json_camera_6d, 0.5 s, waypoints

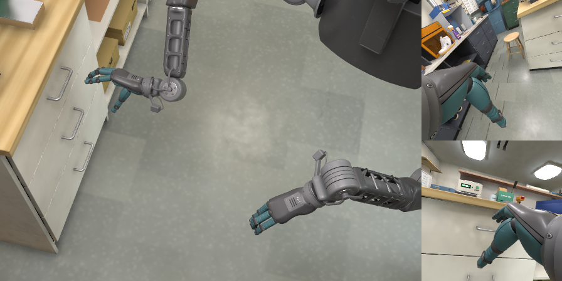R -328 -138 1771, -78 41 47, -59 -72 -35, 96, tips 15 -12 123, 21 106 124, 4 107 125, -12 107 121. L 161 186 1462, -12 43 89, 93 -26 25, 96, tips 15 12 123, 21 -106 124, 4 -106 125, -13 -107 122. Base. Camera 1620, 3 -50 -87
{"right": {"position": [-0.328, -0.138, 1.771], "rotation": [-0.198, 0.558, -0.806, -0.593, -0.723, -0.354], "gripper": 0.096, "thumb": [0.015, -0.012, 0.123], "index": [0.021, 0.106, 0.124], "middle": [0.004, 0.107, 0.125], "ring": [-0.012, 0.107, 0.121]}, "left": {"position": [0.161, 0.186, 1.462], "rotation": [-0.336, -0.866, 0.371, 0.934, -0.255, 0.251], "gripper": 0.096, "thumb": [0.015, 0.012, 0.123], "index": [0.021, -0.106, 0.124], "middle": [0.004, -0.106, 0.125], "ring": [-0.013, -0.107, 0.122]}, "base": [0.000, 0.000, 0.000]}

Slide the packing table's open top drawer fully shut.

{"done": true}
